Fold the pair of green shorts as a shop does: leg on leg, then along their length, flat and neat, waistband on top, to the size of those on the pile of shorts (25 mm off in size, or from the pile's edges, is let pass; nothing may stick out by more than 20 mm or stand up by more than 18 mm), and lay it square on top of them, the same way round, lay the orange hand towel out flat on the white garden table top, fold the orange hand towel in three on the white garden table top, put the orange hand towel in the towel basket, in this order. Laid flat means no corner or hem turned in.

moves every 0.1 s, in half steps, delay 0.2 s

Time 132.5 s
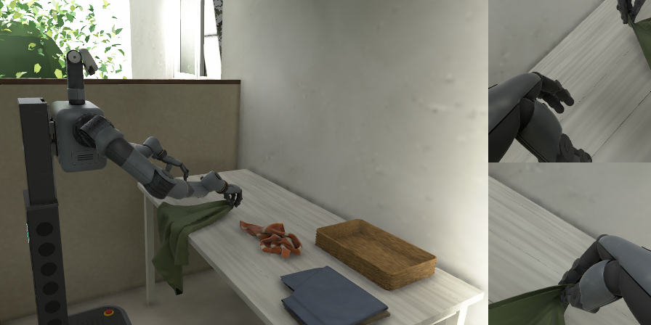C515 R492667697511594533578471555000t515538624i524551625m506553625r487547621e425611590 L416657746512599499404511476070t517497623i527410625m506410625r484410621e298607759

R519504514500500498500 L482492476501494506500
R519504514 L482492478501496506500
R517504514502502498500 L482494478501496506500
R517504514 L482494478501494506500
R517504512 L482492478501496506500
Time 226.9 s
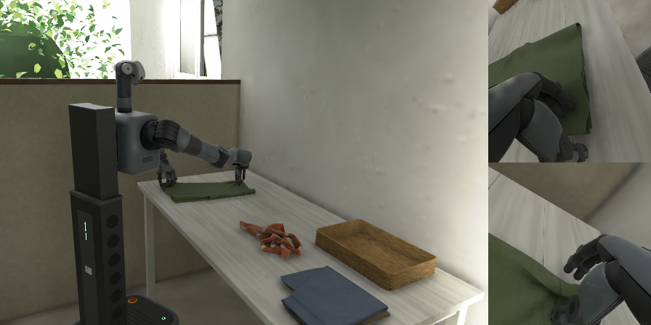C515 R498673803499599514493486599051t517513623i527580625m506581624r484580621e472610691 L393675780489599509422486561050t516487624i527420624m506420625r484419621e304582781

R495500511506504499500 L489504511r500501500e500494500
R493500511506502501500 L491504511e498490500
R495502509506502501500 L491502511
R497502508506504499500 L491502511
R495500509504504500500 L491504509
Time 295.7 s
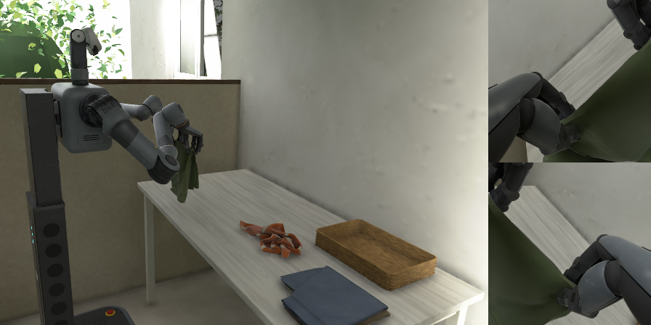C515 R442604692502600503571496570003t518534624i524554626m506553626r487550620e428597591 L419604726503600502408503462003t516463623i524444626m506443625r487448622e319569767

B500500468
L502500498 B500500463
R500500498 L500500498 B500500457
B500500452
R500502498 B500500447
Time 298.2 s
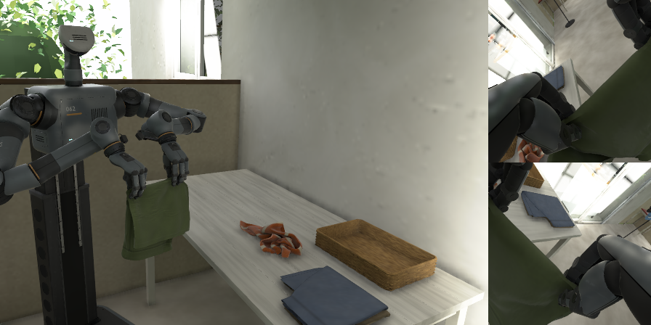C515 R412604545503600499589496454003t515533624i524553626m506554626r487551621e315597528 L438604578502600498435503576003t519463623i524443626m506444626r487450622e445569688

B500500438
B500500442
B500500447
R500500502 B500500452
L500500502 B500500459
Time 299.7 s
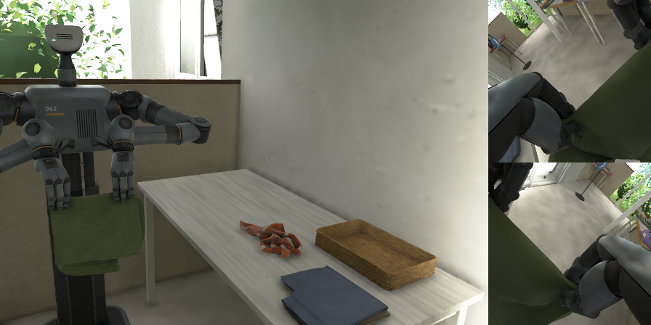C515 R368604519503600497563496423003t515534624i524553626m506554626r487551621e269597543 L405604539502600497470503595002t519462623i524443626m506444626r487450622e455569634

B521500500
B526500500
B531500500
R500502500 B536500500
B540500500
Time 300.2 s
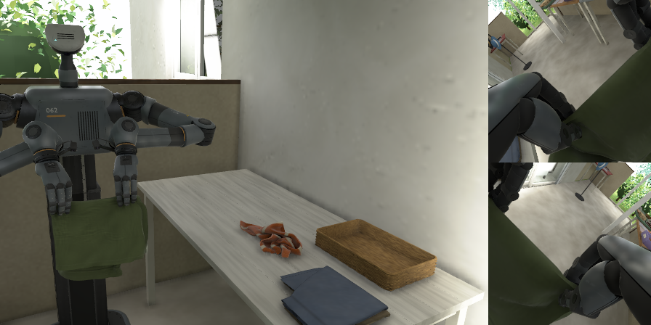C515 R374604509503600497563496423003t515534624i524553626m506554626r487551621e274597534 L410604529502600497470503595002t519462623i524443626m506444626r487450622e459569625

B544500500
B547500500
B552500500
B555500500
B557500500
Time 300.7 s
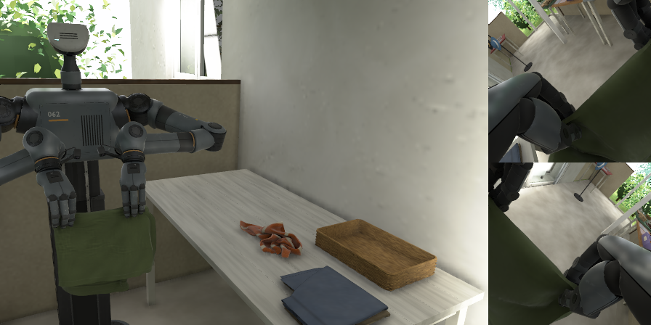C515 R385604488503600497563496423003t515534624i524553626m506554626r487551621e285597514 L421604507502600497470503595002t519462623i524443626m506444626r487450622e470569605

B560500500
B564500500
B566500500
B568500500
B569500500
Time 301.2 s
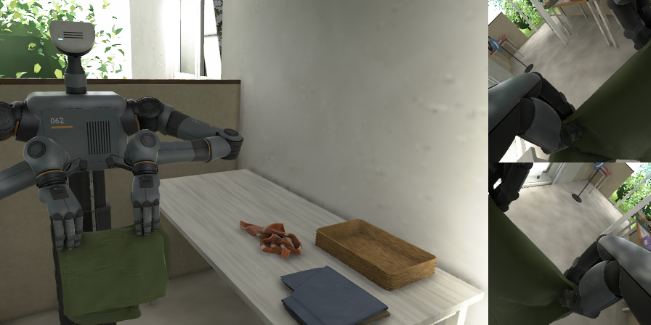C515 R400604459503600497563496423003t515534624i524553626m506554626r487551621e300597485 L437604478502600497470503595002t519462623i524443626m506444626r487450622e485569576

B570500501
B571500501
B572500500
B571500500
B571500500
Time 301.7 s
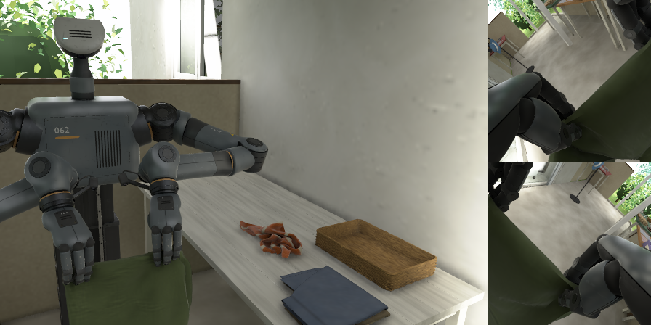C515 R419604424503600497563496423003t515534624i524553626m506554626r487551621e318597451 L456604444502600497470503595002t519462623i524443626m506444626r487450622e503569542

B571500500
B570500500
B570500500
B568500500
B565500500
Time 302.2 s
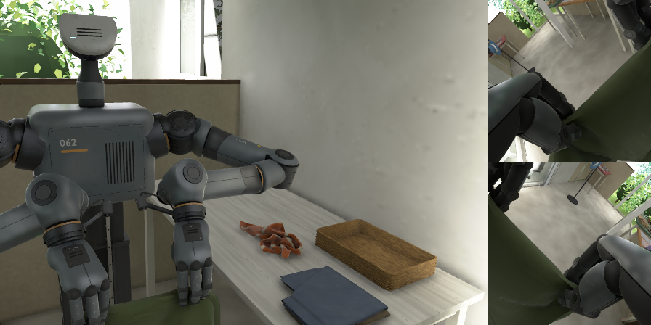C515 R438604389503600497563496423003t515534624i524553626m506554626r487551621e337597416 L474604409501600497470503595002t519462623i524443626m506444626r487450622e522569508

B564500500
B560500501
B558500501
B555500500
B552500500
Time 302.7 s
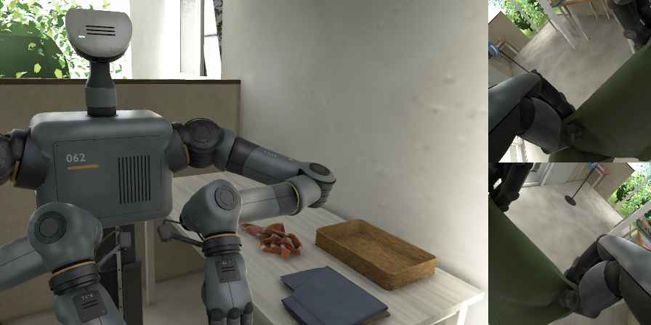C515 R454604358502600497563496423003t515534624i524553626m506554626r487551621e354597385 L491604378501600497470503595002t519462623i524443626m506444626r487450622e539569476

B547500500
B544500500
L498498504498500500500 B540500500
B535500500
L498500504 B531500500
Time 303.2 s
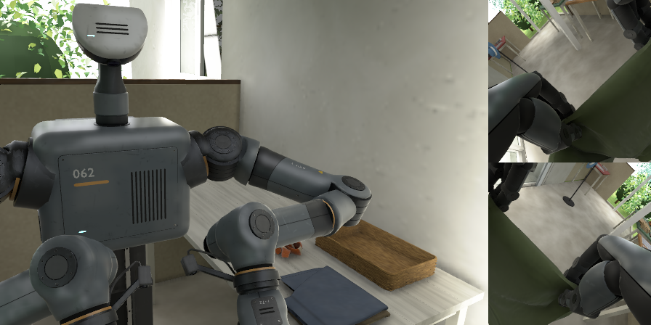C515 R467604334502600497563497423003t515534624i524553626m506554626r487551621e367597360 L504604354501600497470503595002t519462623i524443626m506444626r487450622e552569451

B527500500
B522500500
B517500500
B512500500
B507500500
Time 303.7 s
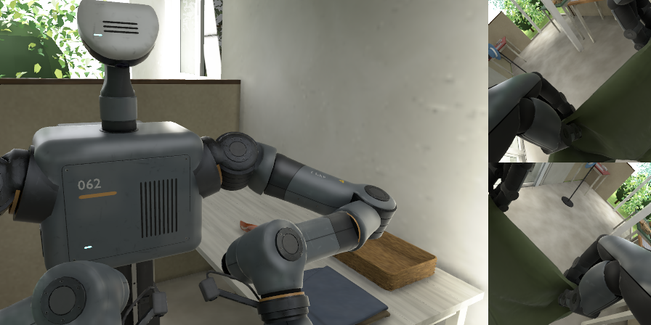C515 R474605321502600498563497423003t515534624i524553626m506554626r487551621e375597346 L511604341501600497470504595002t519462623i524443626m506444626r487450622e560569437

B502500501
B500500504
B500500511
B500500519
B500500526
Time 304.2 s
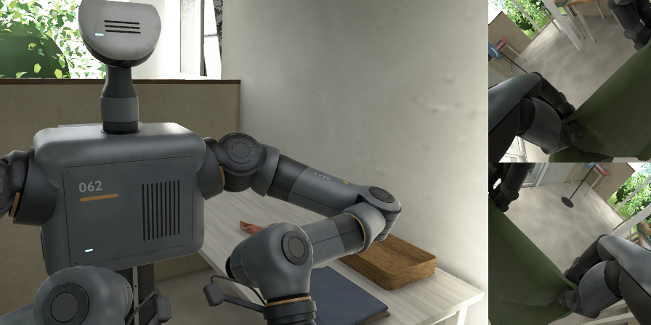C515 R476604319503600497564496423003t515534624i524553626m506554626r487551621e377597342 L512604339501600496469504595002t519462623i524443626m506444626r487450622e562569435

B500500532
R502500502 L502500502 B500500538
B500500544
B500500549
R500502502 B500500554
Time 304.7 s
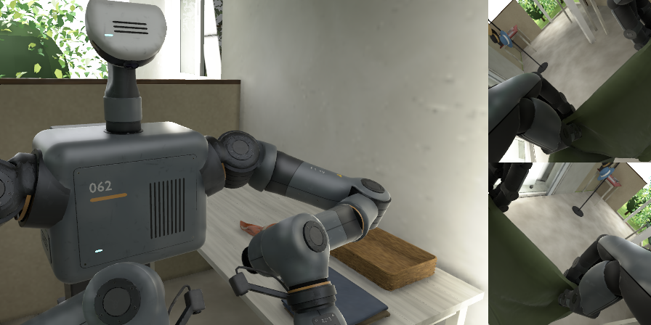C515 R490604325503600498573496431003t515534624i524553626m506554626r487551621e387597337 L524604349502600497458504591002t519462623i524443626m506444626r487450622e561569448

L500502502 B500500559
B500500564
R500500502 L500500504 B500500568
B500500573
R500500502 B500500575
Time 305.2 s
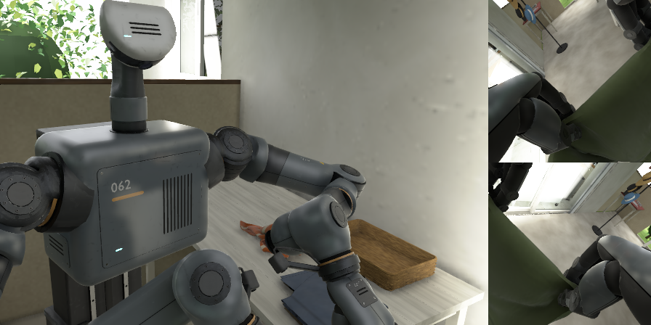C515 R514604340503600498586496449003t515534624i524553626m506554626r487551621e410597329 L541604371502600497439504580002t519462623i524443626m506444626r487450622e556569475

R500500502500498500500 B500500579
B500500581
B500500582
B500500583
B500500584
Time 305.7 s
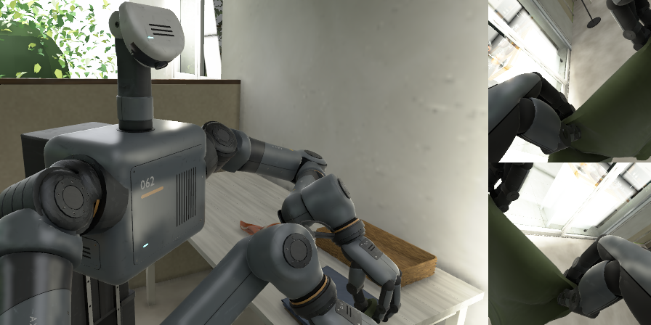C515 R539604368503600500597497477003t516534624i524553626m506554626r487550620e443597327 L556604406503600498419504558003t518463623i524443626m506444626r487450622e541569509

B500500585
L500500500500498500500 B500500583
B500500583
L498500500 B500500582
B500500579
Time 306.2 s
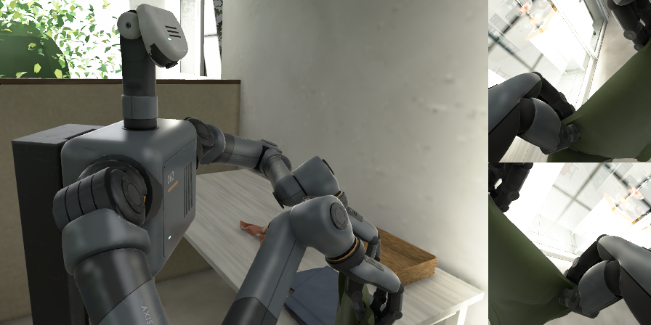C515 R556604405503600501600497509003t517534624i524553626m506553626r487550620e477597335 L561604446503600499404504529003t517463623i524443626m506444626r487449622e513569539

B500500575
B500500572
B500500568
B500500564
B500500561
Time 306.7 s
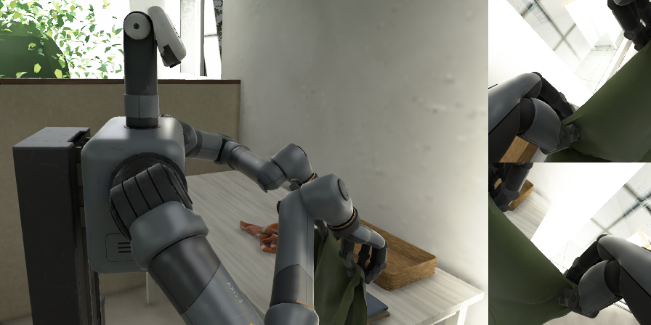C515 R561604442503600502593497537003t517534624i524553626m506553626r487550620e506597353 L553604482504600500400504500003t517463623i524443626m506444626r487449622e480569558

R500502498 B500500555
L500500498 B500500549
B500500543
R500500496 B500500537
B500500532
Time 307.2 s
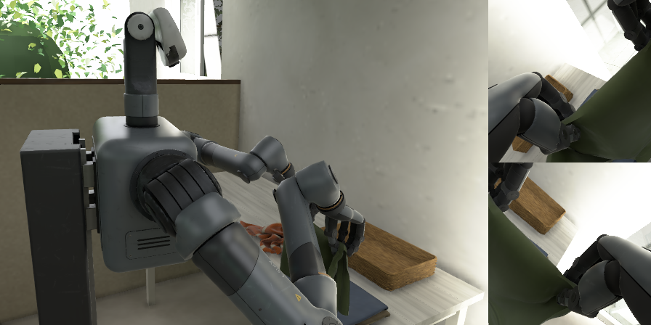C515 R557604469503600502583497556003t517534624i524553626m506553626r487549620e523597371 L541604507504600501402504479003t517463623i524443626m506444626r487449622e453569565

B500500525
L500502498 B500500519
B500500512
L502500498
R502500496
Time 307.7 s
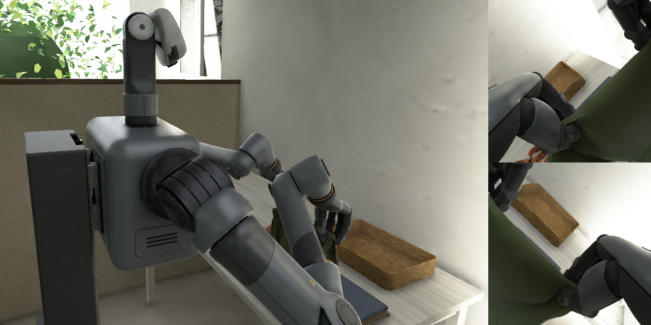C515 R553604481503600502577497564003t518534624i524553626m506553626r487549620e530597381 L533604517504600501405504469003t516463623i524443626m506444626r487449622e438569566

hold
hold
R498502500
L498502500500502500500
hold
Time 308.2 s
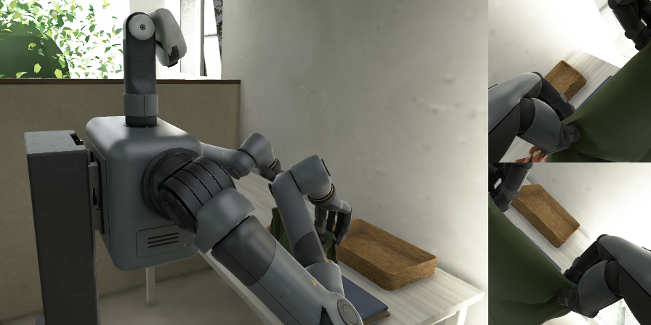C515 R553604481502600503576496565003t518534624i524553626m506553626r487549620e531597382 L534604517503600501405504469003t516463623i524443626m506444626r487449622e438569566

hold
hold
hold
hold
hold
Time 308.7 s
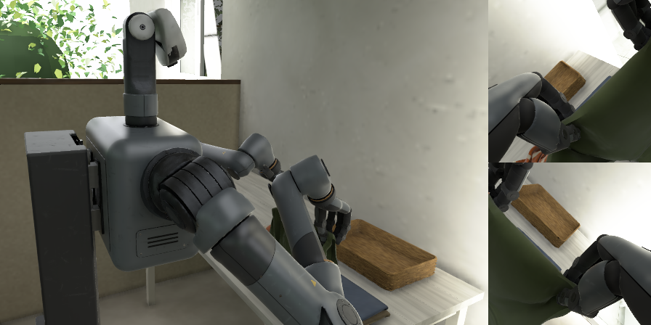C515 R553604481502600503576496564003t518534624i524553626m506553626r487549620e530597382 L533604517503600501405504470003t516463623i524443626m506444626r487449622e437569566

hold
hold
hold
hold
hold
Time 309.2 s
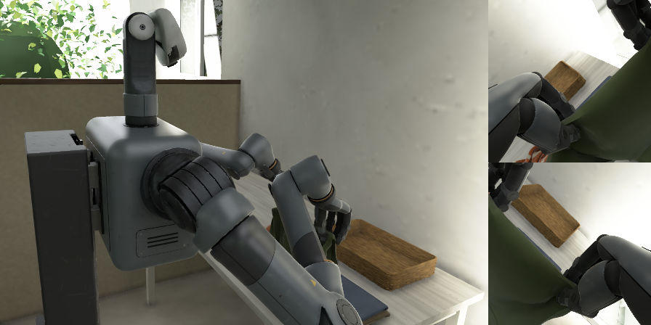C515 R553604481502600503576496564003t518534624i524553626m506553626r487549620e530597382 L533604517503600501405504470003t516463623i524443626m506444626r487449622e437569566

hold
hold
hold
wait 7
R496512502 L496512502
R495522507 L492522505
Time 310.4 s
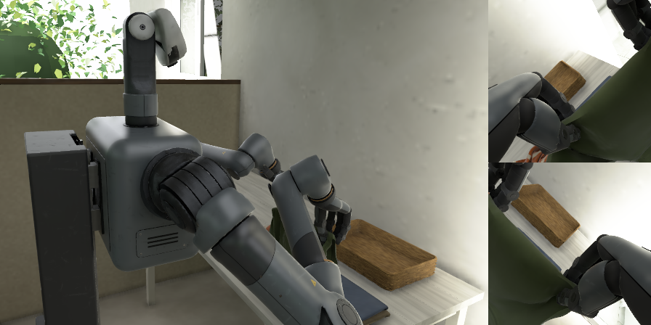C515 R553604481502600503576496564003t518534624i524553626m506553626r487549620e530597382 L533604517503600501405504470003t516463623i524443626m506444626r487449622e437569566

R493528507 L491528507500498500500
R493528507 L491528507
R492530505 L492530505
R494532505500498500500 L494532503500498500500
R496534502 L494532501
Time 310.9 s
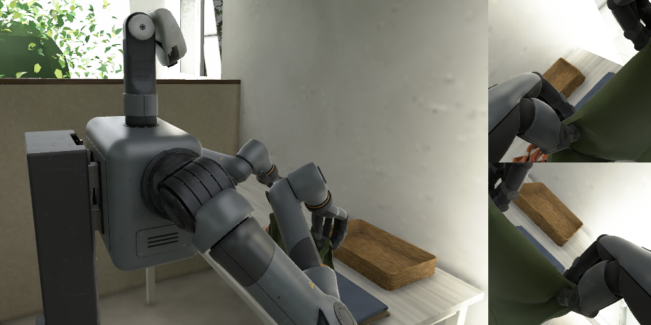C515 R552610482503600502576497564003t518534624i524553626m506553626r487549620e529599381 L532610519503600501405504469003t516463623i524443626m506444626r487449622e434571566

R496534500 L494534501
R496536498 L496536498
R496536498498500500500 L496536498498500502500
R496536496498500502500 L496538498
R498538498 L498538498
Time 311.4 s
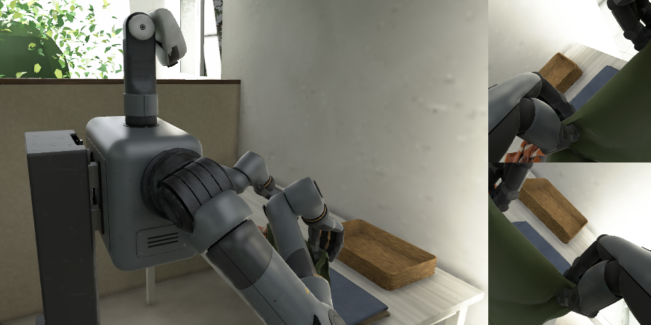C515 R551619483502600502576497565003t518534624i524553626m506553626r487549620e526601380 L530619519503600501405504468003t516463623i524443626m506444626r487449622e432575565

R502536500 L502536500500498502500
R506534503498500500500 L508534503e508508495
R515534509498500502500 L515534509498500502500
R521534514 L521534512
R525532514 L525532514
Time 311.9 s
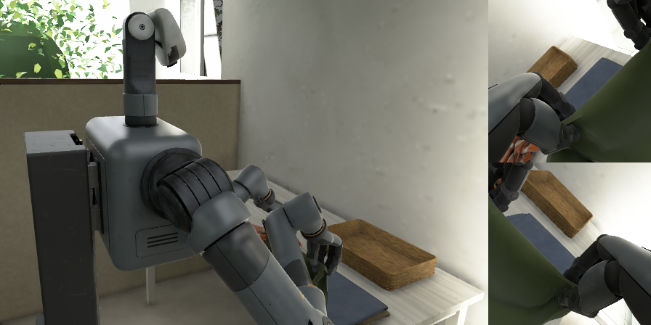C515 R551629483501600501576499565003t518534624i524553626m506553626r487549620e523603378 L531629519501600501405502468003t516463623i524443626m506444626r487449622e432579563

R525532514498500502500 L526530516500500502500
R523530514 L523528512
R523528512498500500500 L523530512500500502500
R523528512498500502500 L523530514498500502500
R523528514 L523528514
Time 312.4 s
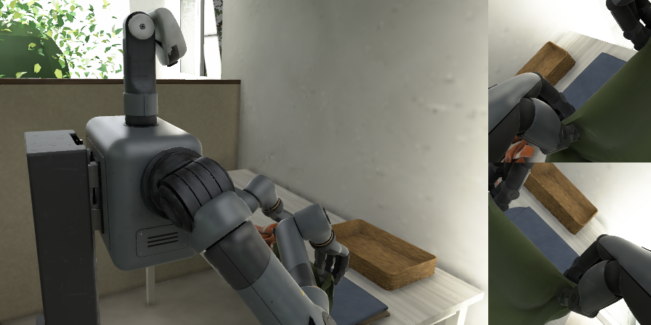C515 R558637487499600500576501565003t518534624i524553626m506553626r487549620e524603382 L537637523499600500405499468003t516463623i524443626m506444626r487449622e436582561

R524528516 L525528514498500502500
R523528514498498502500 L523528514
R525526512e514494519 L525526512500500502500
R525524514498500500500 L525524514500498502500
R525524514 L525522514498498502500
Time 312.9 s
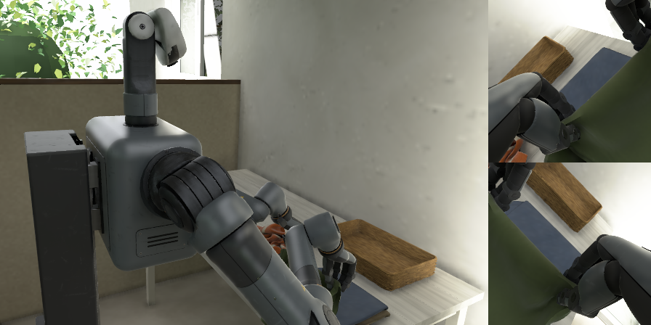C515 R564645490497600498576504565003t518534624i524553626m506553626r487549620e525604387 L544645526497600499405497469003t516463623i524443626m506444626r487449622e440584559

R525522514500500502500 L523524514498500502500e522498494
R525524514498500502500 L523522514
R523522514498500502500 L525520514500500502500
R523520512 L525520514
R523518512 L523518514500500502500
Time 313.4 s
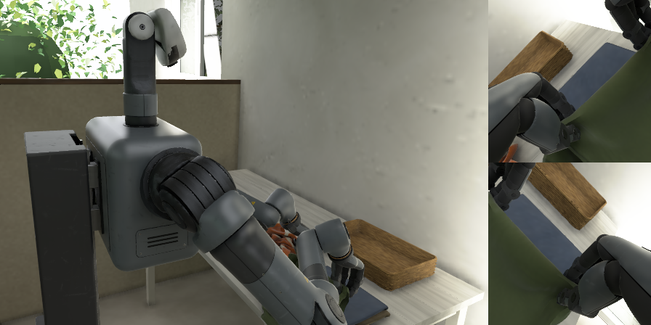C515 R571651494496600496576506565003t518534624i524553626m506553626r487549620e528602393 L551651530495600498405494468003t516463623i524443626m506444626r487449622e447585557

R523516514498500502500 L523518512
R523516512 L523516512
R521514512 L521514512498500502500
R519514510 L519512512
R513508507500500500500 L513508505
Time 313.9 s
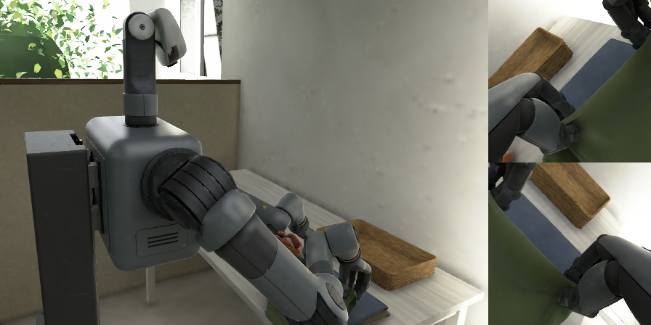C515 R578656498494600495576508565003t518534624i524553626m506553626r487549620e529601400 L557656534493600498405493469003t516463623i524443626m506444626r487449622e453586554

hold
hold
hold
hold
hold
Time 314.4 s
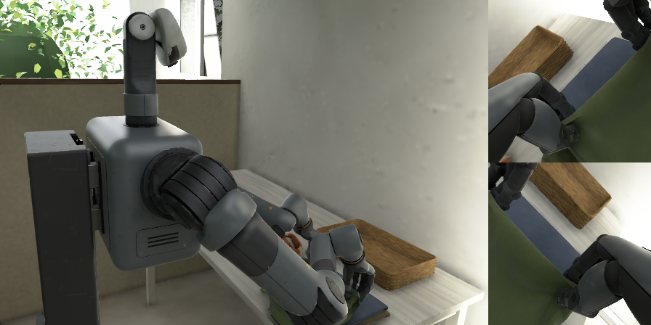C515 R580658500493600495576509565003t518534624i524553626m506553626r487549620e530601403 L560658535492600497405491469003t516463623i524443626m506444626r487449622e455586552

hold
hold
hold
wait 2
B507500500
B520500500
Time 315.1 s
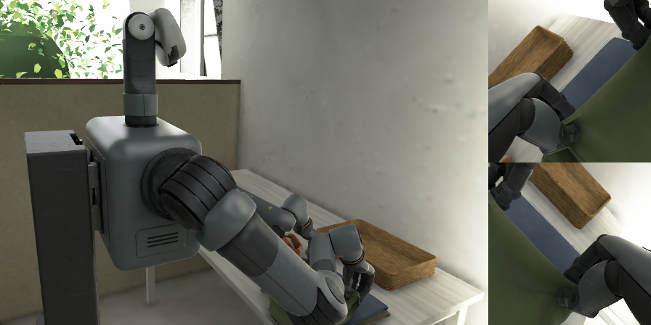C515 R580658500493600495576509565003t518534624i524553626m506553626r487549620e530601403 L560657535492600497405492469003t516463623i524443626m506444626r487449622e455586552

B532500500
B535500500
B527500500
B513500500
hold
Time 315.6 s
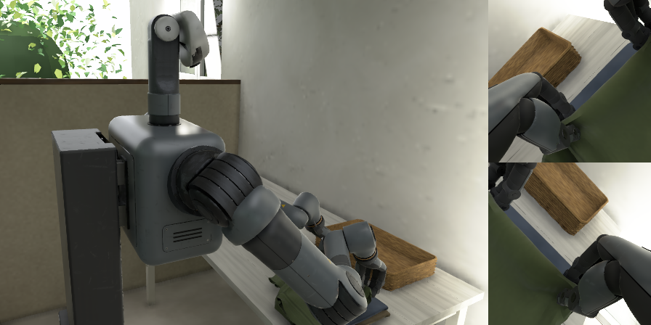C515 R593658506493600494576509565003t518534624i524553626m506553626r487549620e540601408 L572658542492600497405491469003t516463623i524443626m506444626r487449622e465586558

L479488490
hold
hold
hold
hold
